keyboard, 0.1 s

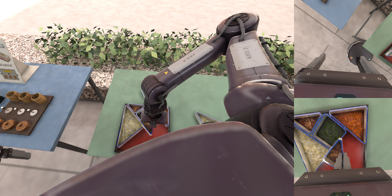R 31 579 202, -1 100 0, 99 1 -12, 3. L -472 444 15, 0 100 0, 91 0 42, 110. Base. Head -25 58. Camera 678, 0 85 53, 100 0 0

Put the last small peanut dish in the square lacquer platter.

R> d7 f5 s1 x3
